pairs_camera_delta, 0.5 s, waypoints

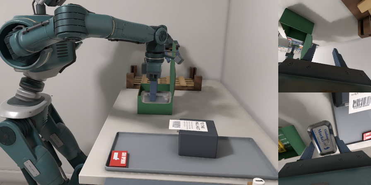R 52 8 973, -2 96 28, -12 27 -95, 67. L 184 -172 1439, 27 82 -50, 93 -9 35, 56. Base. Camera 410, 2 -96 -28

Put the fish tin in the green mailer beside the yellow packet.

R: position x=+14 y=-51 z=+199 rotation rx=+0.6 ry=-3.0 rz=-0.5 grip=-5 | L: position x=+0 y=+0 z=+0
